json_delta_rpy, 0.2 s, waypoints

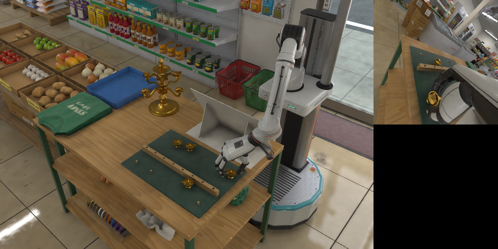R 709 119 866, -6 -11 -99, 74 -67 3, 49, tips 21 33 176, 34 103 178, 9 103 178, -14 57 93, -30 56 84. Base. Camera 1700 793 2041, -57 -55 -61, -69 73 -1

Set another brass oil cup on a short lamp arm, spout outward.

{"arm": {"position": {"x": 0.1, "y": 0.3, "z": -1.5}, "rotation": {"roll": 0.0, "pitch": -0.1, "yaw": 0.1}, "grip": 0.31, "thumb": {"thumb_x": 0.0, "thumb_y": 3.2, "thumb_z": -0.4}, "index": {"index_x": 0.0, "index_y": -4.1, "index_z": 0.0}, "middle": {"middle_x": 0.0, "middle_y": -4.1, "middle_z": 0.0}, "ring": {"ring_x": -0.2, "ring_y": 0.2, "ring_z": 0.6}, "little": {"little_x": 0.0, "little_y": 0.3, "little_z": 1.4}}, "base": {"forward": -0.2, "left": 0.1, "turn_left": 0.0}}
